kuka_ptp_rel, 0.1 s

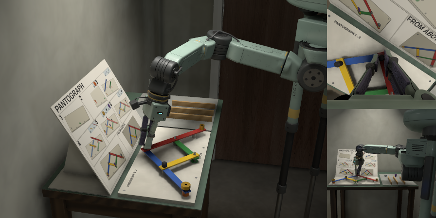R joints 60 102 -91 85 -88 80 43, 831 -183 57, 24 -7 -97, -29 -96 0, 14. Torso joints 618. Base. Camera 1481 759 706, -55 -72 -42, -79 61 0

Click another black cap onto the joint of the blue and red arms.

PTP_REL {A1 -0.12, A2 -0.15, A3 -0.14, A4 -0.15, A5 -0.12, A6 -0.12, A7 -0.04}
GRIP(0.0)
